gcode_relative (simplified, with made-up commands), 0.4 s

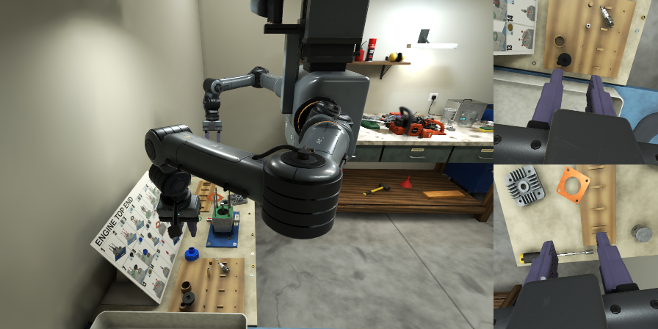R 419 -332 278, -1 24 -97, 100 8 1, 46. L 399 325 303, 0 -26 -97, -100 1 0, 30. Base. Camera 228 833 772, 1 -89 -46, -100 -2 0

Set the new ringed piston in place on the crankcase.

T1 G91 G1 X53.3 Y-17.9 Z-65.2 A-4.2 B-2.1 C12.8 S65.4
M100 (base) 0.3 0.0 0.0
